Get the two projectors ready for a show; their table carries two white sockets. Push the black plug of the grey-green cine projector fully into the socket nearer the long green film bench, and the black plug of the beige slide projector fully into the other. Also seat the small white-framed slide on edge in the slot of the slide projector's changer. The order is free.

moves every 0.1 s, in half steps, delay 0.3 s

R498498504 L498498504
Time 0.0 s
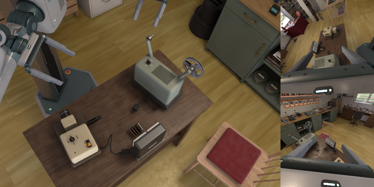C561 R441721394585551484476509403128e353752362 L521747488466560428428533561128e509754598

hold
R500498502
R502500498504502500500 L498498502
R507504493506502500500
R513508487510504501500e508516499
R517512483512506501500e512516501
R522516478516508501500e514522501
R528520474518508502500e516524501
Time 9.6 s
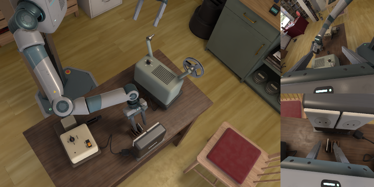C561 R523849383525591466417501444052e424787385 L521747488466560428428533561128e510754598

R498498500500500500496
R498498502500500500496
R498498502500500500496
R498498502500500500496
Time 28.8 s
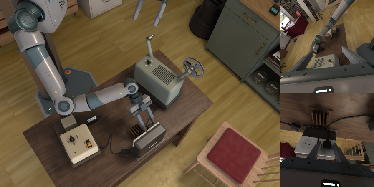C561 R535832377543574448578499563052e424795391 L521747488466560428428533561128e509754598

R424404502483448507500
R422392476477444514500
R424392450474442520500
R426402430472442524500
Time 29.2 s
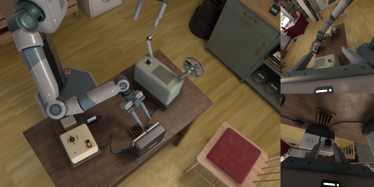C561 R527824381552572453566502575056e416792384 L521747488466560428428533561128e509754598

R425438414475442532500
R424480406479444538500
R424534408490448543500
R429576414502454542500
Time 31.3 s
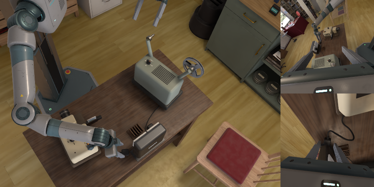C561 R498843347538592504487501599056e390769365 L521747488466560428428533561128e509754598

R519546506
R514534505
R508520505500500500500
R502508504500500500460
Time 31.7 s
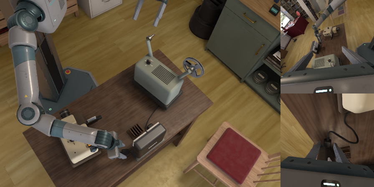C561 R501850347538593505485501599056e393773367 L521747488466560428428533561128e509754598

R500502504500500500460
R498500502500500500460
R498500502500500500490
R496496502498498500490
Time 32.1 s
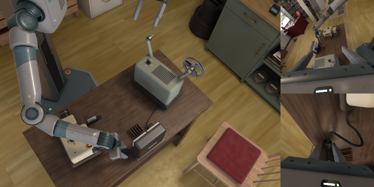C561 R502854348538593506484500599035e396775369 L521747488466560428428533561128e509754598

R488480501494492500490
R476458500486484499500
R468428499474470500500
R464408503464458499500
R471396510456448500500
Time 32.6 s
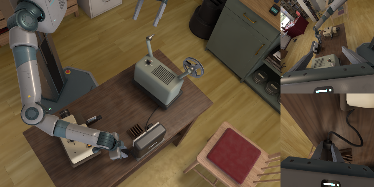C561 R502854348537593505483501599035e396775369 L521747488466560428428533561128e509754598

R479392518450442500500
R490394525444440503500
R496398528442438503500
R505402532440438501500
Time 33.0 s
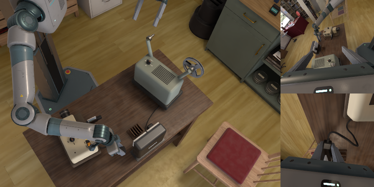C561 R497842347538593496465518592035e388768364 L521746488466560428428533561128e509754598

R509406533438438501500
R513412539436440501500
R513420541434442504500
R516434543432444508500
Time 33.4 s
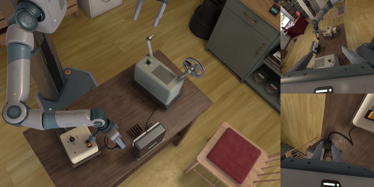C561 R496826351541589481438542566035e383760362 L521747488466560428428533561128e509754598

R518448545431444510500
R520472547429446512500
R520492548429448516500
R520518550429450520500e545536514
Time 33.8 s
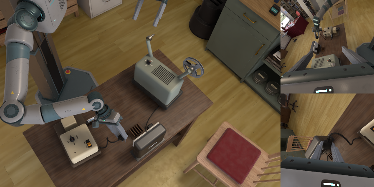C561 R498814357548580465422558524035e383758361 L521747488466560428428533561128e509754598

R522542552430454524500e554544518
R524562548430458526500e560558525
R526574546430462528500e565568533
R527574536434468526500e565570537
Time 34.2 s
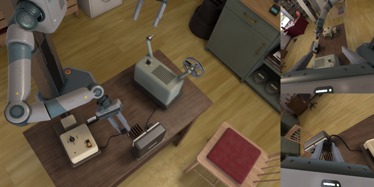C561 R502813365555567450417549474035e389762363 L521747487466560428428533561128e509754598

R530568524440476523500
R531552507449484518500
R532538495459492513500
R525522488471498508500
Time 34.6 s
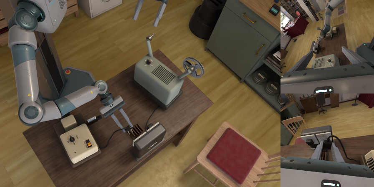C561 R506823370558556440420525446035e396770367 L521747488466560428428533561128e509754598

R519510488480500506500
R511500491
R506496496
hold
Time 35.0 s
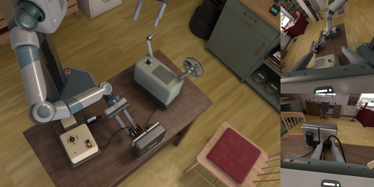C561 R511831370557544431422503437035e405778372 L521747488466560428428533561128e510754598

hold
hold
R507490493496502498500
R517486483492502497500
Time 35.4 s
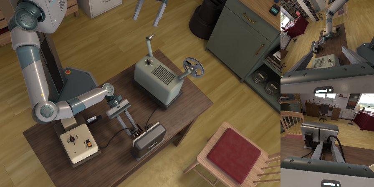C561 R513832369557542429422500437035e405779372 L521747488466560428428533561128e510754598

R520486478
R518490480494500497500
R511496489
R507500493
R507504493
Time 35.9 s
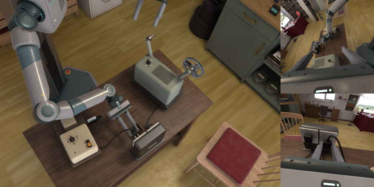C561 R515831366556540428421499438035e407779373 L521747488466560428428533561128e509754598

R507508491
R509504489
R511500487
R505494494
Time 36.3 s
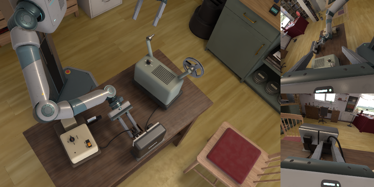C561 R515831366557538428422500438035e407779373 L521746488466560427428533561128e509754598

hold
hold
hold
hold
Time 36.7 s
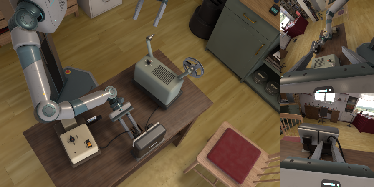C561 R516832365557538427421499438035e407779374 L521747488466560428428533561128e510754598

R511494487502500502500
R518494478504500504500
R524494470
R529494463500500500500
R531494461496498496500
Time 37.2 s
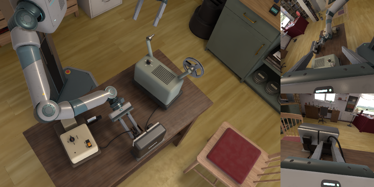C561 R517832364557540428421499438035e408779373 L521746488466560428428533561128e510754598

R536494455
R536494453
R535494457
R524494470
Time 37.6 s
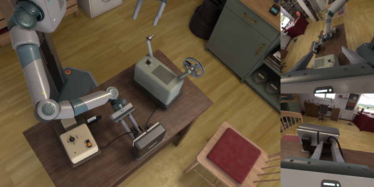C561 R518831363556542428421498438035e408778374 L520746489466560427428534561128e509754598

R513494485500500496500
R506494496
R500496502502500500500
R498496504
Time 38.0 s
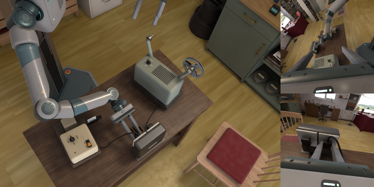C561 R518831362556541428422498438035e409778374 L521746489466560427428534561128e510754597

hold
L494496504
hold
L496498504
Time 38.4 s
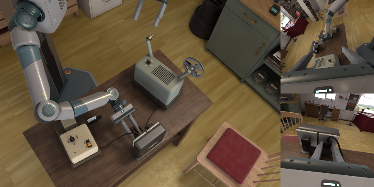C561 R518831362556541428422499438035e408778373 L522747487466560428428533561128e510754597

L496498504
hold
R500496502
R502496500502500500517
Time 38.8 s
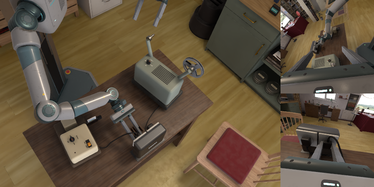C561 R518831362556541428422499438035e408778373 L521747487466560428428533561128e510754598

hold
hold
hold
R489496511
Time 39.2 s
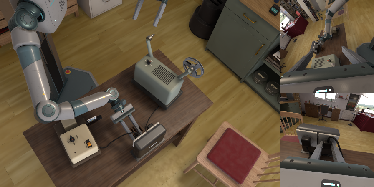C561 R519831362557541429422499438051e408778373 L521747488466560428428533561128e509754598

R476490526
R460484548
R445480567
R438476577e492502499
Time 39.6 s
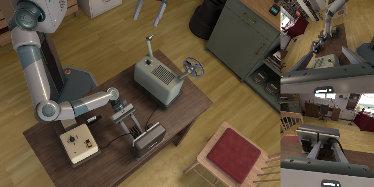C561 R518831362556542429422499438052e408778373 L521747488466560428428533561128e509754598

R438476579
R446478569
R457482558
R467488541
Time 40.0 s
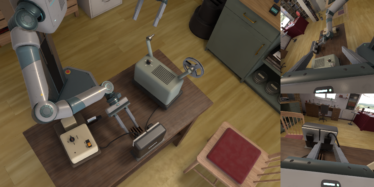C561 R510828372557542429422499438052e405778372 L521746488466560428428533561128e510754598

hold
hold
R496496504
hold
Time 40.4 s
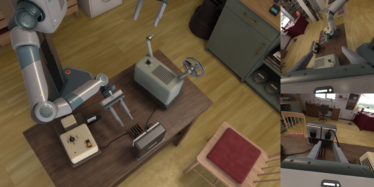C561 R504826381557542429422500438052e404779372 L521747488466560428428533561128e509754598

hold
hold
hold
hold
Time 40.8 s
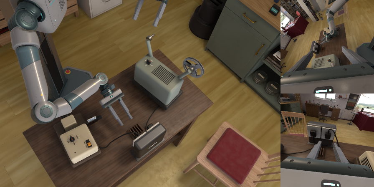C561 R503826381556542429422499438052e404779373 L521747488466560428428533561128e509754598

hold
hold
hold
hold
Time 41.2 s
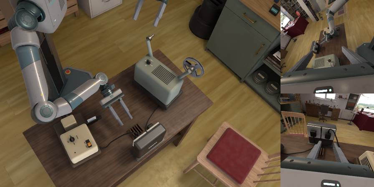C561 R503826381556542429422499438052e405779373 L521747488466560428428533561128e509754598

done
